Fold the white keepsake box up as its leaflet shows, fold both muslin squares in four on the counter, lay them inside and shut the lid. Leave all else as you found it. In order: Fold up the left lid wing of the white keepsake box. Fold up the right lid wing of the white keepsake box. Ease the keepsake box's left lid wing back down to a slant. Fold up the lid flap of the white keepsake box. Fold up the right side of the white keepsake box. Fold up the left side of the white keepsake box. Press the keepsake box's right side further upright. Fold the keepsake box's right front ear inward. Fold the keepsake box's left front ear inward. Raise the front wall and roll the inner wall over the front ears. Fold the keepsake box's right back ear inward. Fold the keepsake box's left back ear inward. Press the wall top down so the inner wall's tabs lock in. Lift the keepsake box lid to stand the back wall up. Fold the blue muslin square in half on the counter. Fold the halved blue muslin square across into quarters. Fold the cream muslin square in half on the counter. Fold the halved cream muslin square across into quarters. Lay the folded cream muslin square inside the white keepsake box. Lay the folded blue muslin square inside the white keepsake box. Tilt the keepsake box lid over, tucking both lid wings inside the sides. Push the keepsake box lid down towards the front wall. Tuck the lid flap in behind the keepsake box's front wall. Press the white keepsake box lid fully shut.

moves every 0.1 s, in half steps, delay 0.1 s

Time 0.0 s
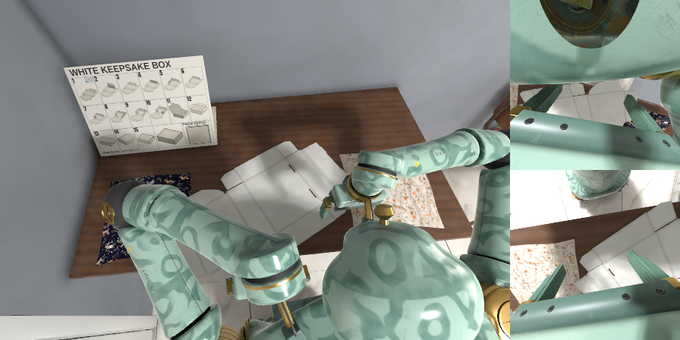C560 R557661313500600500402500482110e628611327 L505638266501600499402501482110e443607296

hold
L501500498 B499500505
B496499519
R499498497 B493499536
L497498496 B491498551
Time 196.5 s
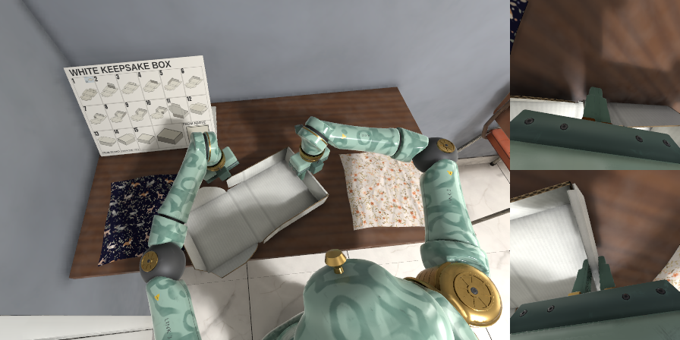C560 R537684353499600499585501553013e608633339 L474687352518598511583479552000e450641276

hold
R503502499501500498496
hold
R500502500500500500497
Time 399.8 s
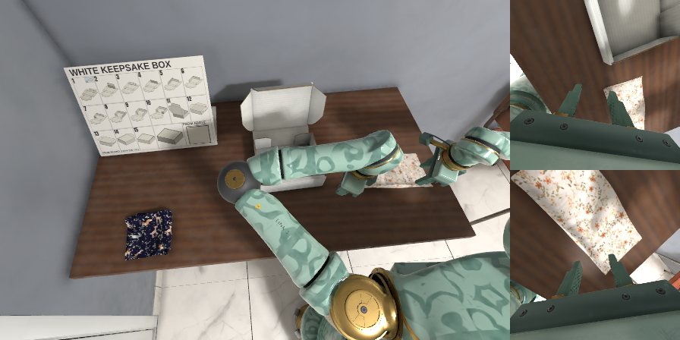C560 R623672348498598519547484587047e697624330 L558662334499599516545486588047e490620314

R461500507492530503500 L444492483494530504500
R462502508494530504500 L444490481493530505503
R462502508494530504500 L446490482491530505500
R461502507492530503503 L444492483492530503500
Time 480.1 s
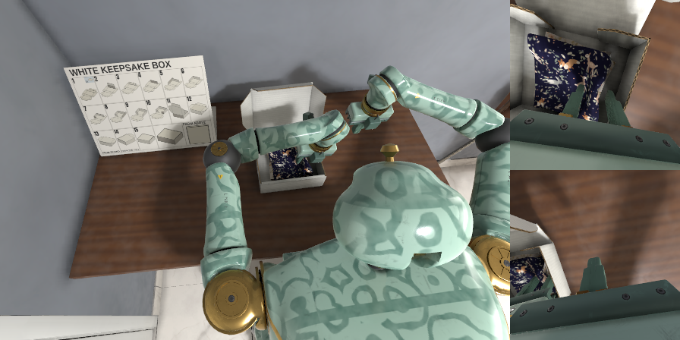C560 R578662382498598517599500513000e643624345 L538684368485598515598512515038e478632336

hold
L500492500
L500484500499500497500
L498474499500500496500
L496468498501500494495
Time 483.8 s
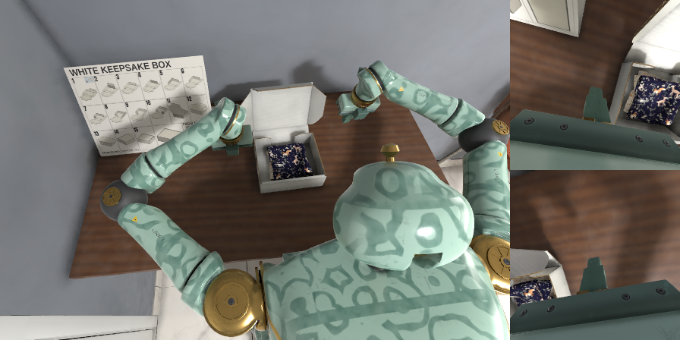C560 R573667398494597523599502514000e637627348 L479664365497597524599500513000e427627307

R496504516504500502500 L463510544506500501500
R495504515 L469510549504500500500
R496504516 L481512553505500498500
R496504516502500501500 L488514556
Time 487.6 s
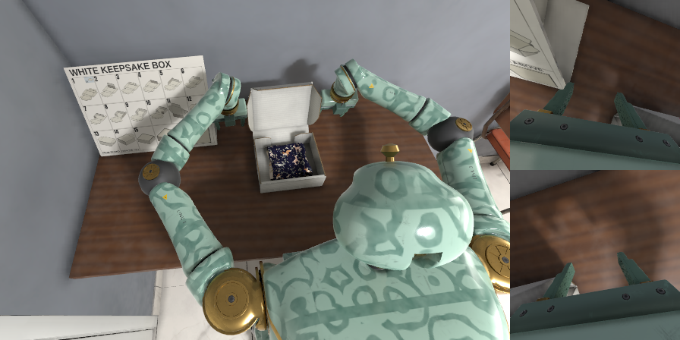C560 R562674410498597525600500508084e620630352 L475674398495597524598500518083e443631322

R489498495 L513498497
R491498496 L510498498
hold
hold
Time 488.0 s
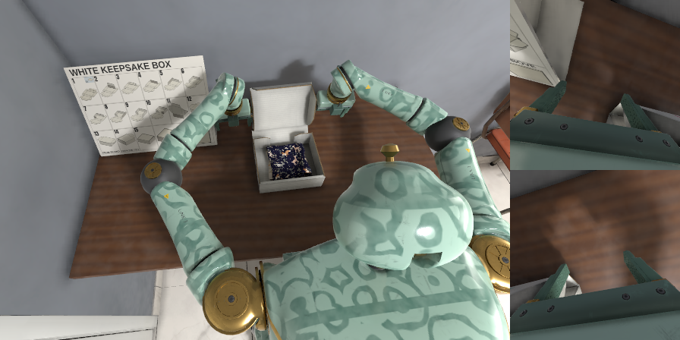C560 R560673409498597525600500508098e619630353 L478674398496597524598500518098e444631322

hold
L504498497
R496498498
L505498498
R496498498
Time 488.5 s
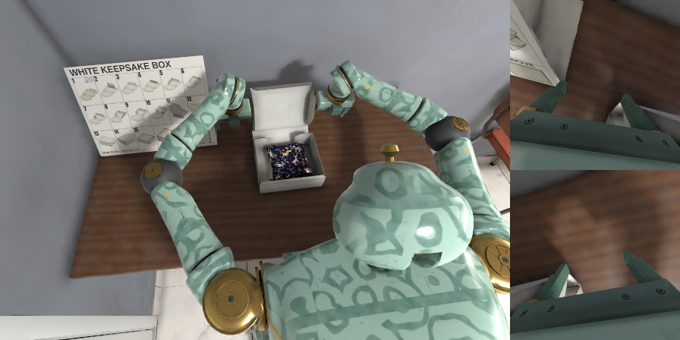C560 R560673409498597525600500508097e618630353 L478674398496597524598500518098e444631322

L504498500
R496498498 L504498500
L505498498
L505498498
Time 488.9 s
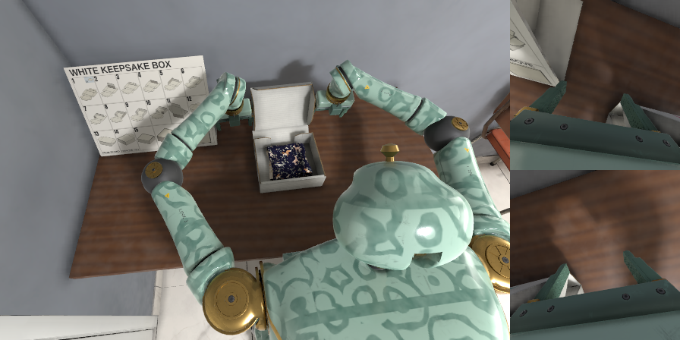C560 R559673409498597525600500508097e618630353 L478674398496597524598500518098e444630323

hold
hold
R493498496 L507498499
R491498496 L509498500
R489498495 L512498499
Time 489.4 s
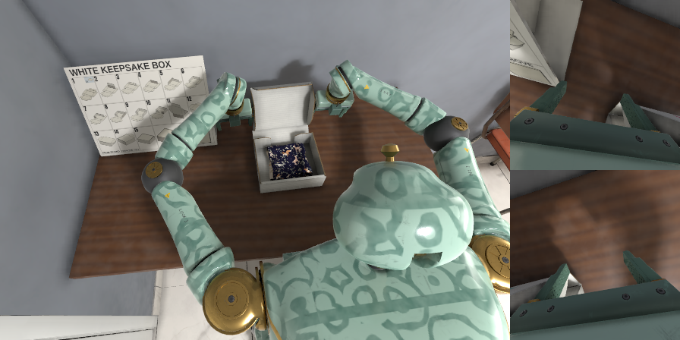C560 R559673409498597525600500507096e618630353 L479674398495597524598500519097e444630323

R488498496 L512498499
R489498495504498500500 L513496497504502502500
R490496493506498501500 L513496495508502502500
R492494489511498501500 L512494493513502502500
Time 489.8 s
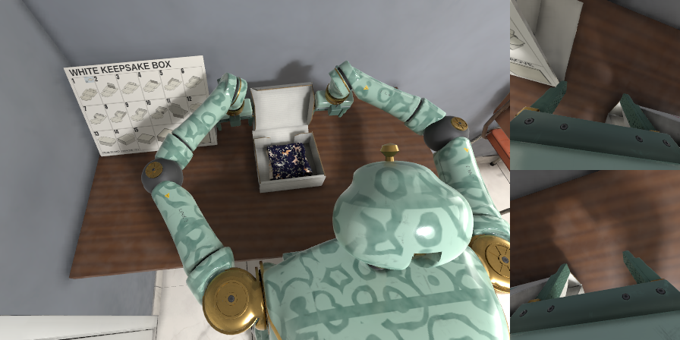C560 R559673409498596527600500507095e618630353 L479674398494596526598500519096e444630323

R490492488515498501500 L513492491515502501500
R491492487517500502500 L512492490515502501500
R491492487517498502500 L512492490514504503500
R491492487515498501500 L514492489516504504500
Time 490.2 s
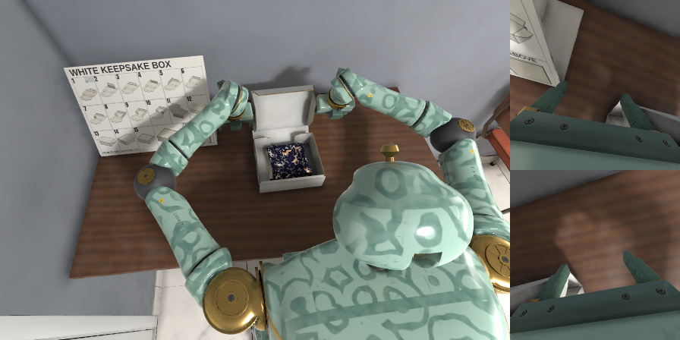C560 R559672407497593537600501507096e622631352 L479673396493593536598500519096e440632320

R491492487515498501500e515496496 L514492489517502502500
R491492487517498502500e515490496 L512492488515502501500
R491492487517498502500e513490497 L512492490515504501500
R493494488517498502500e513490497 L513492491517504502500
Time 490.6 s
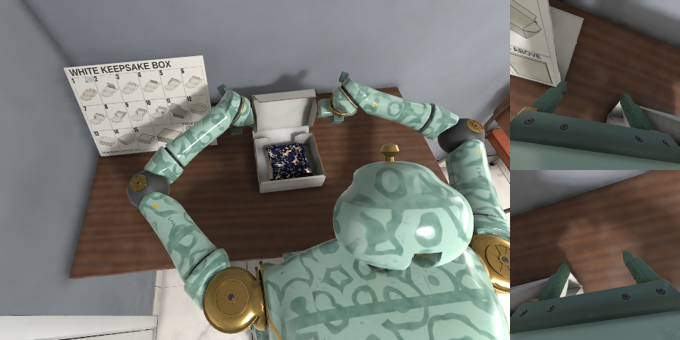C560 R559671405496588547600501507095e627631351 L479672394492588547598499519096e436634316

R491494487515498501500e511490496 L514494489517502502500
R493494488515498501500e508490497 L512494488516502504500
R491494487517498502500e508490497 L512494488516502504500
R491494487517498502500e508490497 L513494491517502502500
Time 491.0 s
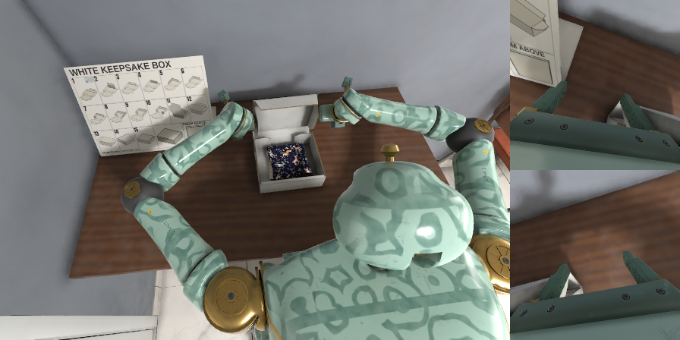C560 R560670403494582557600502507095e631629350 L479671393490582557598499519096e433635313

R491494487515498501500e505488498 L513494491515504501500
R492494485515498501500e504488497 L513494487515504501500
R492496485515498501500e504488497 L513496487515502501500
R492496485513496502500e501486498 L513494487513502502500
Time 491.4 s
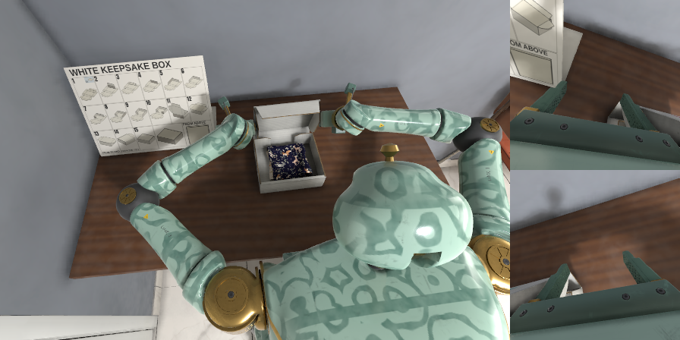C560 R560669401493575566600503507095e633627349 L480670391490575566598497519096e430637310

R491498487509496500500e500486500 L514498489508504502500
hold
R490498493503498499500 L513498497502502501500
hold
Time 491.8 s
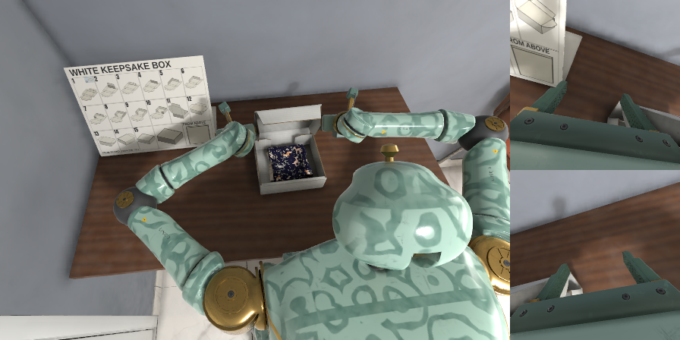C560 R560669400492571570600503508095e635625349 L480670389489571570598497518096e428638308

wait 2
L513496497
R489498495503498499500e490486502 L511496496502502501500
R490496493505498498500e493482501 L512496495504502500500
R489496490507498499500e491482500 L512498495506502501500e498488499
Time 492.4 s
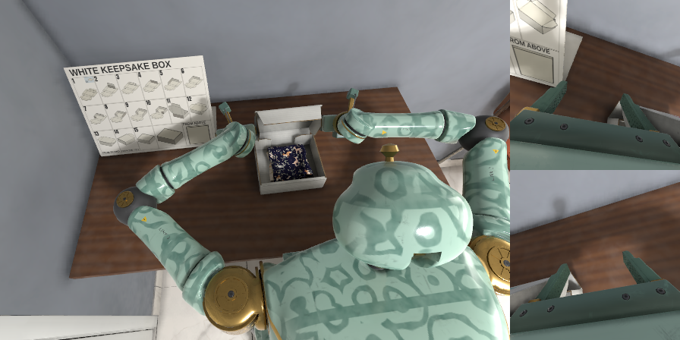C560 R560669400492571570600503508095e635624348 L480670389489570570598497519096e428638308

R491496491507498499500e491482500 L512496493506502501500e498474499
R491496491507498499500e491482500 L512494493506504501500e500470500
R491496491507498499500e490484502 L512496493506504501500e500470500
R489496490507498499500e490484502 L512496495505502503500e501470503
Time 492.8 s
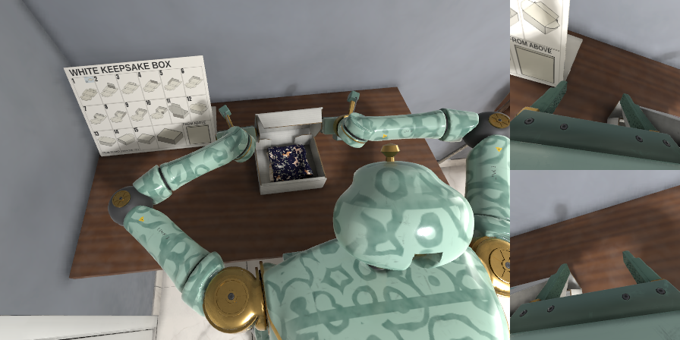C560 R560669399492567574600503508095e635621348 L480669388488567573598497518096e427634306

R491496491507498499500e490484502 L513496495505502503500e503466504
R491496491506498501500e489484499 L513496495506502501500e504462504
R491496491506498501500e488484501 L514496494506504501500e507460504
R490496493507498499500e488484501 L512496493506504501500e508456502
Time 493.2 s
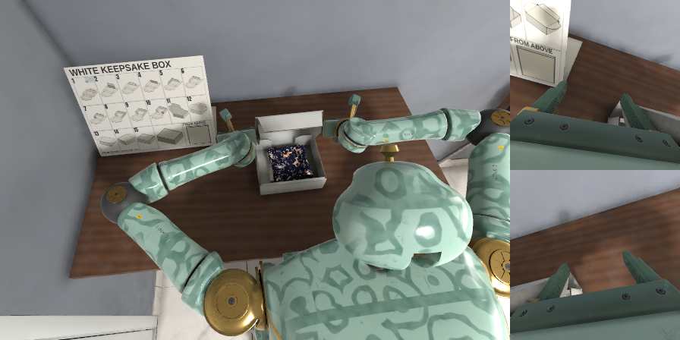C560 R560669398492564576600504508095e635618348 L480669387487564576598497519096e427628306

R490494493507498499500e485478499 L512496493e513450506
R491494491507498499500e483470498 L512494493504502500500e515444505
R489496490507498499500e481464497 L514496494506502501500e521436508
R490496493507498499500e477464497 L512496495506502501500e526432506
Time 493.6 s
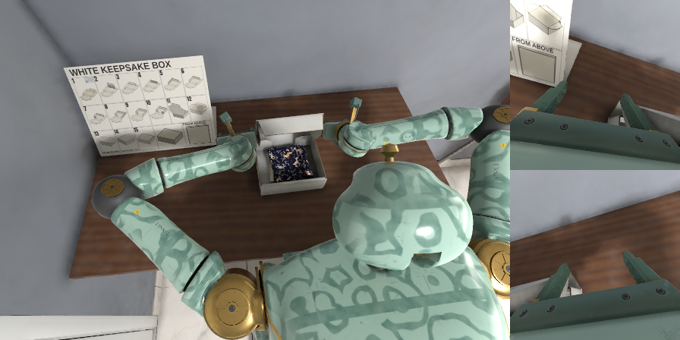C560 R561669397492561579600504508095e634614347 L481669386488561578598497518096e428618305

R490496493e481470497 L512496495e527438509
R490496493504498500500e483476498 L512496495504502502500e525450508
Re485484499 L511496496e520466505
hold
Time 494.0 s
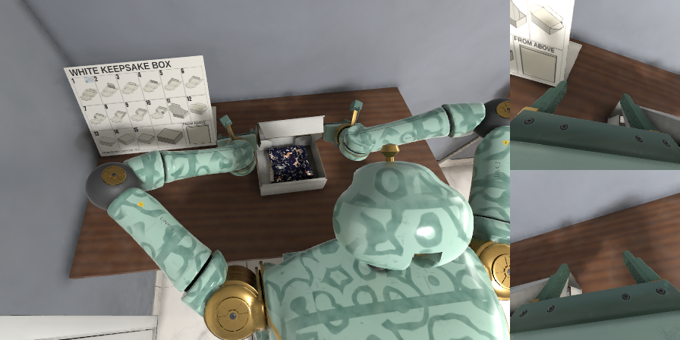C560 R561668396491558581600504508095e631609346 L481669385487558581598496518096e432607306

R490496497
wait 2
R491496496
L510496498e509490504
R490498493 L511498496e513474502
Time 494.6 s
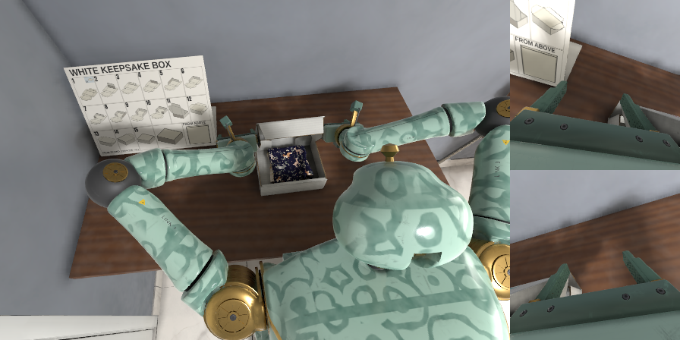C560 R561668396491558581600504508095e631608346 L481669385487557581598497519096e433605306

R491498491e487490500 L512498495e520472505
R491500491e485486499 L512500495e522466504
R491498491e487486498 L512498493e527460504
R491498491e489492499 L513498491500504500500e534456503
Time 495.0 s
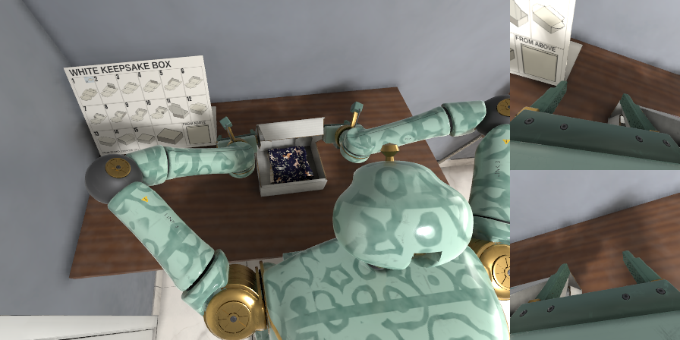C560 R561669395491557582600504508095e630606346 L481669384487557581598496518096e436600306

R491500491e489490499 L512498493e538454503
R491500491e488490501 L511500492e533466505
R492500489e488490501 L511500492499502502500e524476505
R492500489501498498500e488490501 L510500494e516484504
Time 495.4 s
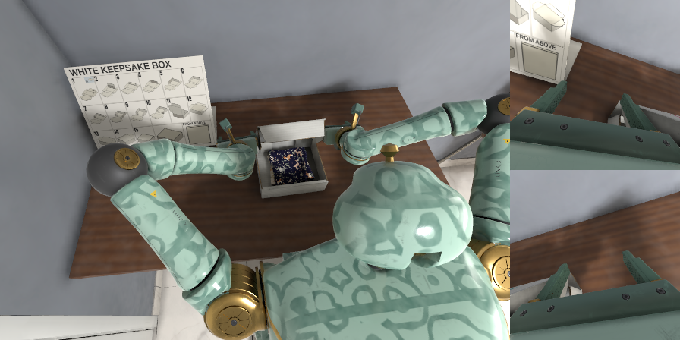C560 R561669394491557582600504508096e630605345 L481669383488557581598496518096e441592306

R491500491e488494501 L512498495
R489502490e488492501 L512498495
R490502488500496500500e489490499 L512498495
L512498495
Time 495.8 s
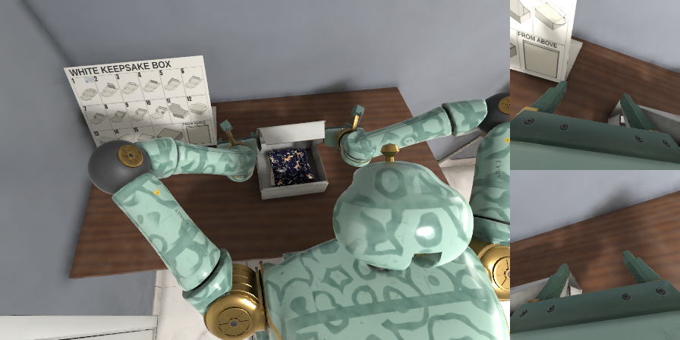C560 R561669393491557582600504508095e629603345 L481669382487557581598496518096e443591306

R492500494 L511498496
hold
hold
hold
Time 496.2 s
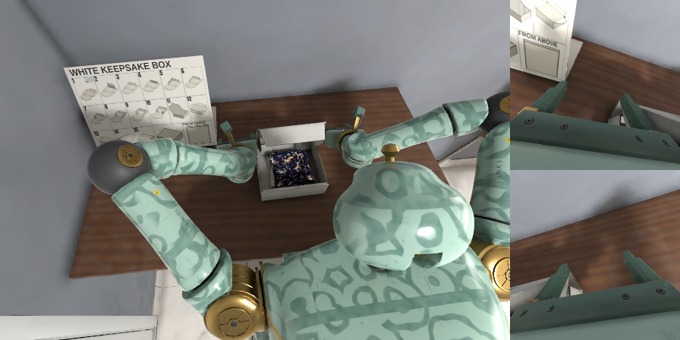C560 R561669392490557582600505508096e629603345 L481670381488557581598496518096e443591306

R491500496497498496500 L510500498497502501500e499502502
R489500495496498496500 L510502498e495506502
R489500495493498496500 L511502496493502501500e495508502
R490502493490498497500 L511502496488504501500e496508500
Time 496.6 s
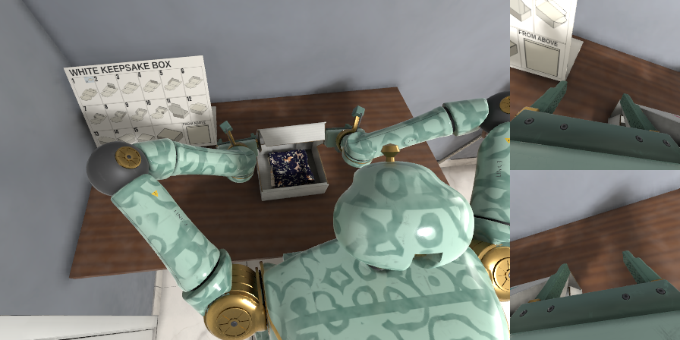C560 R561669392491558581600504508095e629602345 L481670381487558581598496518096e442592306

R490502493488498496500 L511504496488504501500e496506500
R490500493488496496500 L511502496489504499500e498502499
R489500495487496498500 L511502496487504498500e498502499
R489500495487498498500 L511502496488504501500e497504501
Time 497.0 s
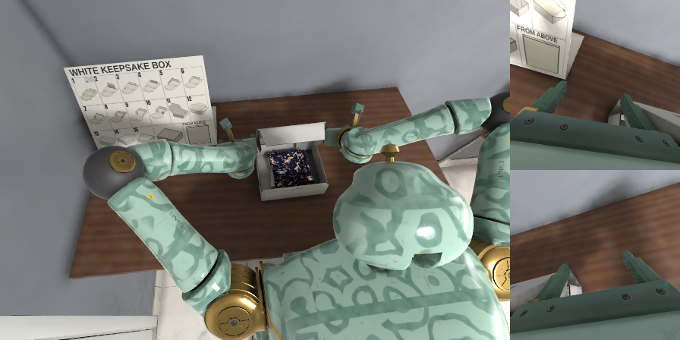C560 R561670391492564576600504508095e630602344 L481670381488564576598496518096e439593305

R491500496489498499500 L511500496488504501500e499504502
R492498494489498499500 L511500496489504499500e499504502
R491498496489498499500 L511500496489502499500e498506504
R489498495490498497500 L509500495489502499500e500506504
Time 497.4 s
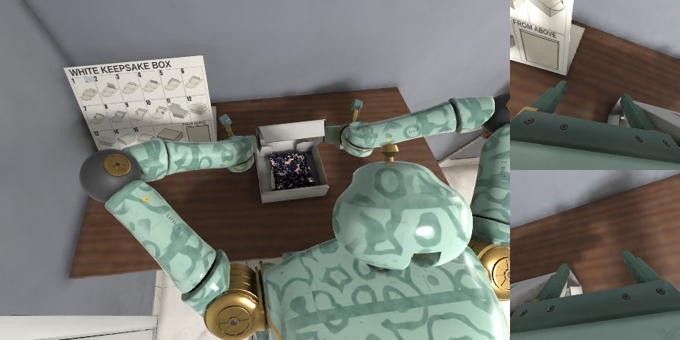C560 R561670391492570570600504508095e631602344 L481671380490570570598496518096e438594304

R489498495489498499500 L511500496488504501500e500506504
R490498493489498499500 L511500496489504499500e498508504
R491498496489498499500 L511500496489502499500e500506504
R491498496489496499500 L511500496489502499500e502504505
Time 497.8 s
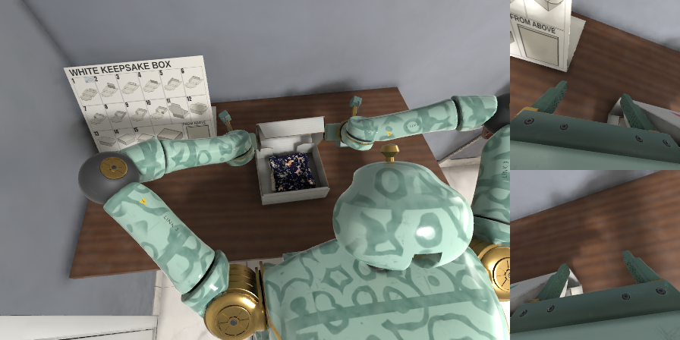C560 R561671390492576565600504508095e631602344 L482671379491576564598496518096e436596304

R491496496492498498500 L510500498491504500500e503508508
R491496496494498499500 L510500498494504499500e501510507
Le500506504
hold
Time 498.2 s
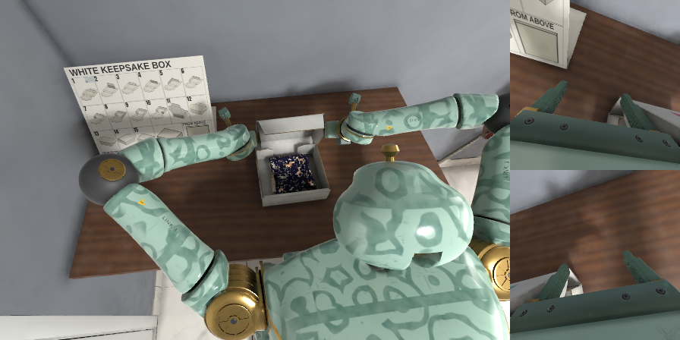C560 R561671390493580559600503508095e632602344 L482671379492580559598496518096e435598304

hold
R490496502 L509498504501502503500
R489496508503498499500 L508496511e504508511
R488494514504500500500 L507496517503502504500e503512513
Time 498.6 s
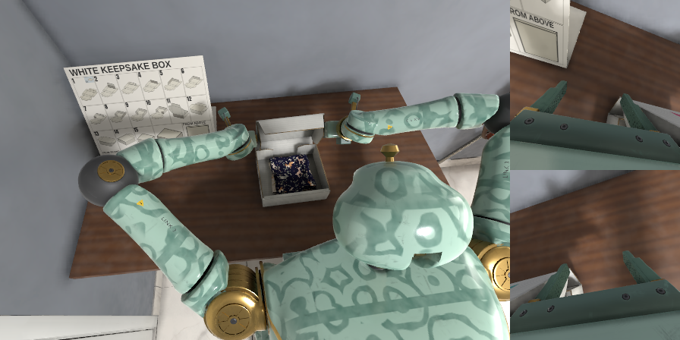C560 R561671390492580559600503508096e632603344 L482671379492580559598496518096e435598304

R487494518504500500500 L505496521505502503500e506512514
R488494521507498499500 L506494523505502503500e507506512
R488494521507498499500 L505494525505502503500e509504513
R487494522509498500500 L506494523507502504500
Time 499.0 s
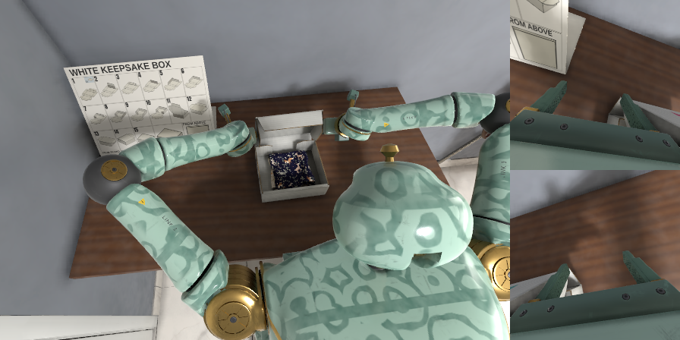C560 R561671394493579561600503507096e630603344 L481671383491579561598497518096e435601306

R487494522509498500500 L508494524510502503500
R488496521508498502500 L508496524511502501500
R488496521510498503500 L508496524508502502500
R487494518509498500500 L508496520508502502500
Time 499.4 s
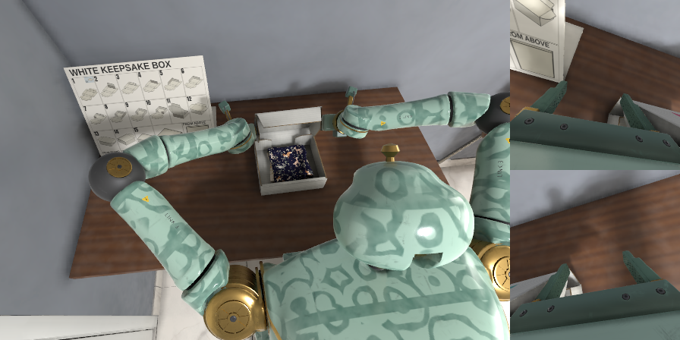C560 R560670399493576565600503508095e629604345 L480671388490576565598497519096e436602307

R488494512507498499500 L509496513
R490494502506498501500 L510496507506504501500
R491494496506498501500 L512494499
R492494489509498500500 L512494493504502502500
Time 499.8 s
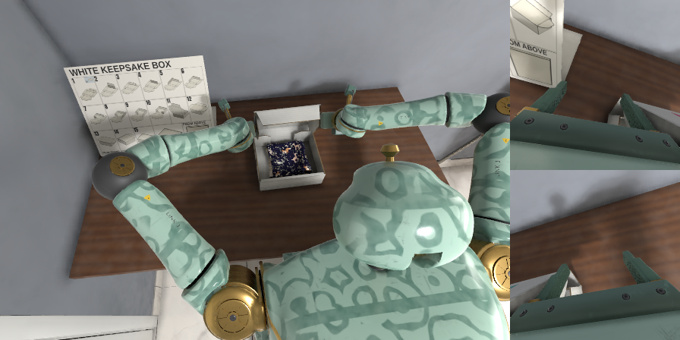C560 R560670402492573568600503508096e629605346 L480671392490573568598497518096e436603308

R491492487511498501500 L512494490504502502500
R492492485511498501500 L512494490506502501500
R491492487511498501500 L512494490506502501500
R491494487511498501500e489490499 L512494490
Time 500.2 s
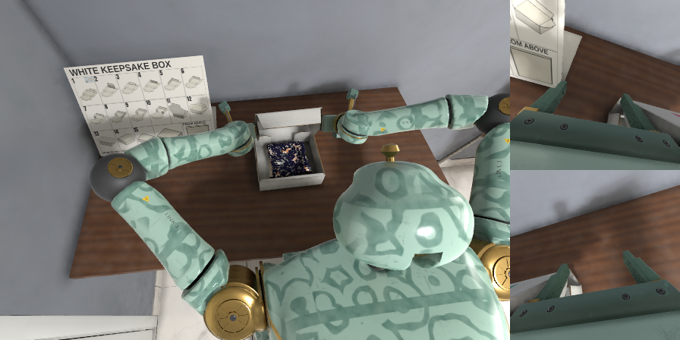C560 R560669400492569572600503508096e629605345 L480670390489571570598497518096e435603308

R490494488511498501500 L512496490504502502500
R490494488511498501500 L512496490506502501500
R489494490511498501500 L512496490506504501500
R491496491511498501500 L512496490506504501500
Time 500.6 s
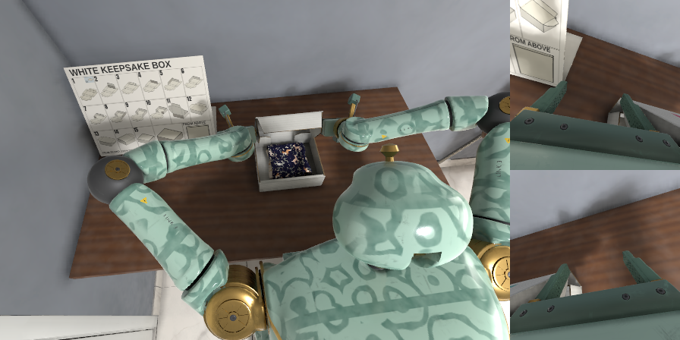C560 R560669398491564577600504508095e629603345 L480670388489568573598496518096e434604307

R490496493511498501500 L512496490506502501500
R490496493511498501500 L512498493508502502500
R491496491511498501500 L512498493
R490496493509498500500 L511498492505502503500e505492503
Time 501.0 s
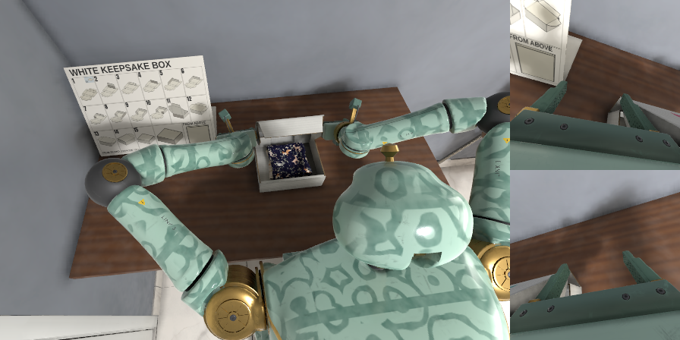C560 R560669397491559581600504508095e629604345 L481669387489564576598496518096e433604306

R492494494507498499500e484490501
R491494496e483488498 L513496497
L512496499502504501500
hold
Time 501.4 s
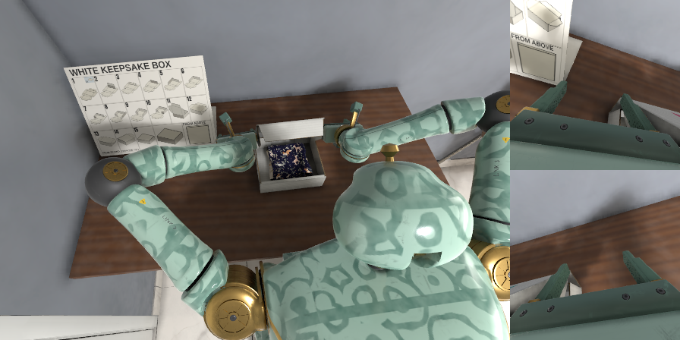C560 R560668397491555583600504508095e628602345 L481670386488562577598496518096e434604306

hold
R489498495504498500500e479484498 L510496498504502502500
R490498493506498501500e463468493 L511496496
R490496493507498499500e454458489 L512496495506502501500
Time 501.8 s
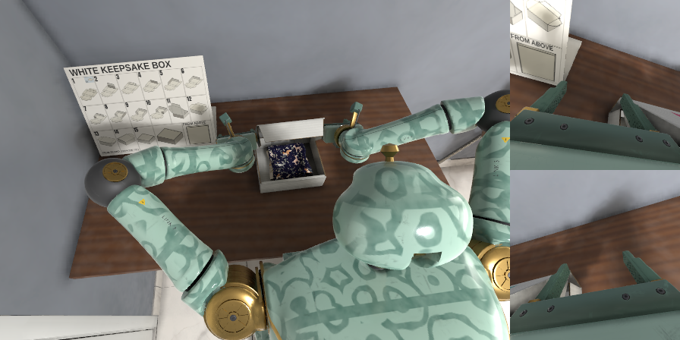C560 R560669397491554583600504508095e627601345 L481670386488561578598496518096e433604306

R490496493e453456486 L512496495506502501500
R492498494505498498500e462470490 L511498496
R492498494e470482494 L510498498504504502500
R492500494 L511498496
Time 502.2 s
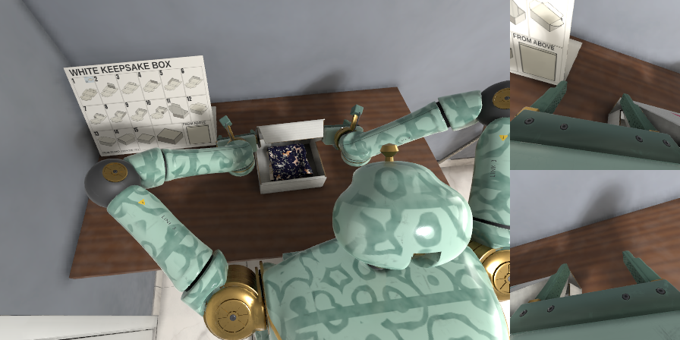C560 R560669396490551585600504509096e620594342 L481670385488559580598496518096e433605306

hold
R492502494 L511500496e511488505
R491502491e483492498 L512500495e513482504
R491502491e482490496 L511500492e514480507
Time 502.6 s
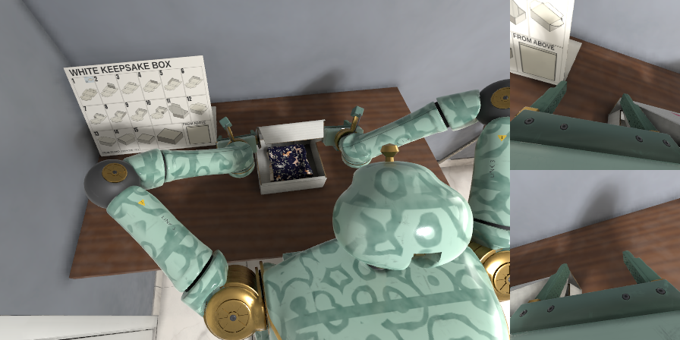C560 R560669396491551586600505508096e619593342 L481670384488558580598496518096e433604306

R491502491499498497500e484490496 L510500494e515480505
R492502489e484492496 L511502492e520474505
R492502489e484492496 L511502492e521472506
R491502491e486494497 Le517480506
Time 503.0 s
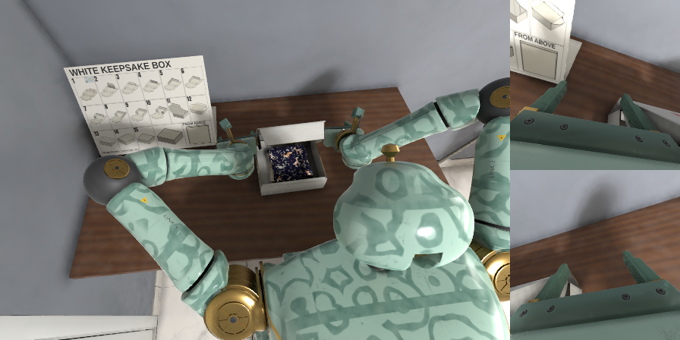C560 R561669394491551586600505508096e617591341 L481670383488558581598495518096e435600305

Re487494498
hold
hold
R489502495496494494500 L510500498496504504500
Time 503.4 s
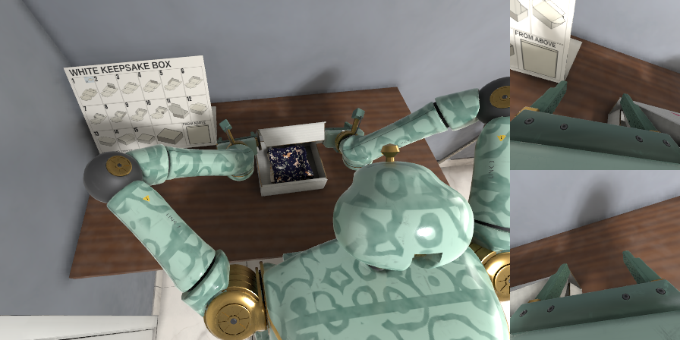C560 R561669394491551586600505508096e616590340 L481670383489558581598495518096e436598305

R489502495493492492500 L510500498491506505500e502498501
R489500495492492494500 L512500499490508506500e497504501
R489500495492490494500e511504501 L512500499491510505500e496504498
R488500496493490492500e516508504 L512500499491510505500e498502499
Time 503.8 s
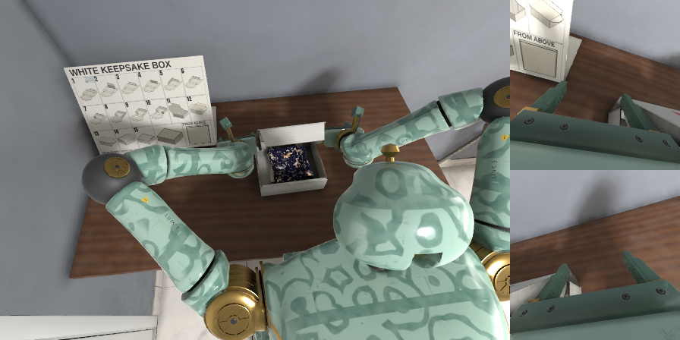C560 R561669394490554583599503510095e618590340 L481670383489561578599497516096e436599305

R488498496492490494500e514508503 L512498499490510506500e500502500
R488498496490492493500e509502500 L510498498488508505500e500500500
R488498496492492494500e504498497 L510498498489508504500e499502502
R488498496492492494500e503498499 L512498499491510505500e501502503
